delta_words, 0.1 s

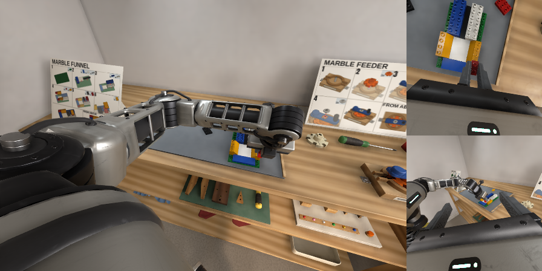R 380 105 15, -60 10 79, 80 -1 60, 110. L 193 360 353, 12 86 49, 97 0 -25, 15. Base. Head 43 40. Camera 1239, 0 64 76, 100 0 0

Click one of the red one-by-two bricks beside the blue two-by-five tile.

R right 0 L down 9 near 6 tipaway 0 close 7 B500500500 E499500
